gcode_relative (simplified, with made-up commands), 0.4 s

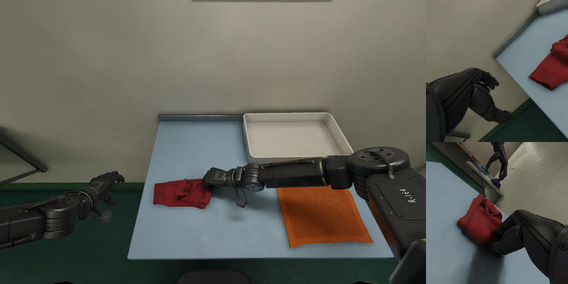R 431 22 20, 9 33 -94, 25 91 34, 4, tips 11 25 106, 18 42 105, 4 41 107, -11 39 103, -23 40 92. L 378 309 102, 17 -2 -98, -98 7 -17, 60, tips 13 -3 104, 18 -76 105, 3 -76 105, -11 -75 103, -22 -75 92. Base. Head 0 52. Camera 129 1 674, 62 0 -78, 0 -100 0

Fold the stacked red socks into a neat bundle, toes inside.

T1 G91 G1 X0.4 Y16.9 Z32.5 A-2.2 B0.6 C0.0 S0.0
T1 M100 (thumb) 0.9 2.5 -1.0
T1 M100 (index) -0.4 -1.1 -0.1
T2 G91 G1 X0.0 Y0.0 Z0.0 A0.0 B0.0 C0.0 S59.9
